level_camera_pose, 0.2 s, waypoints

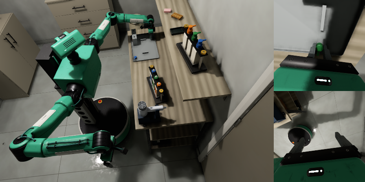R -221 918 236, 0 100 0, -11 0 -99, 110. L 27 1218 1509, 0 100 -1, 0 1 100, 24. Base. Camera 1250, -8 82 56, 99 10 0
R445730309500600500489500401110 L507805627500600499500501600024 B500500500

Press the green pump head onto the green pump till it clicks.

L507797622500600499500501600016 B500499500
